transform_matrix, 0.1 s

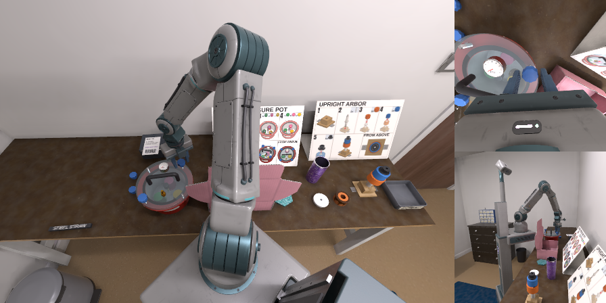R 465 -137 156, 0 1 -100, -20 -98 -1, 43. Base. Head -47 50. Camera -7 94 821, 43 -47 -77, -73 -68 1
matrix: 0.980 -0.200 0.002 0.465 -0.200 -0.980 0.009 -0.137 0.000 -0.009 -1.000 0.156; gripper: 0.043
base: 0.000 0.000 0.000
head: -0.819 0.873

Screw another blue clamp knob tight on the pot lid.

matrix: 0.999 0.047 0.006 0.466 0.046 -0.999 0.016 -0.137 0.006 -0.016 -1.000 0.156
